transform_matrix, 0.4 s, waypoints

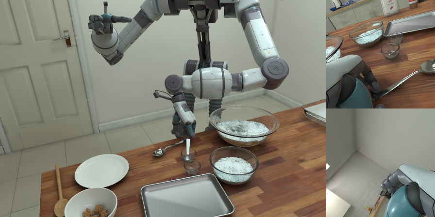R 632 -166 512, 27 96 7, 96 -27 10, 119, tips 21 -14 152, 30 130 154, 6 130 155. L 615 98 1, 19 -9 -98, -44 -90 0, 15, tips 24 -34 133, 26 -83 135, 8 -54 93. Camera 1559 468 642, -81 -39 -43, -41 91 -6
right matrix: -0.117 0.956 0.267 0.632 -0.043 -0.274 0.961 -0.166 0.992 0.101 0.073 0.512; gripper: 0.119; thumb: 0.021 -0.014 0.152; index: 0.030 0.130 0.154; middle: 0.006 0.130 0.155
left matrix: 0.879 -0.436 0.193 0.615 -0.426 -0.900 -0.093 0.098 0.215 0.000 -0.977 0.001; gripper: 0.015; thumb: 0.024 -0.034 0.133; index: 0.026 -0.083 0.135; middle: 0.008 -0.054 0.093

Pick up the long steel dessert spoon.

right matrix: -0.117 0.957 0.267 0.632 -0.042 -0.274 0.961 -0.165 0.992 0.101 0.073 0.512
left matrix: 0.879 -0.409 0.247 0.641 -0.431 -0.901 0.043 0.103 0.205 -0.144 -0.968 0.002; gripper: 0.014; thumb: 0.024 -0.033 0.134; middle: 0.008 -0.054 0.094
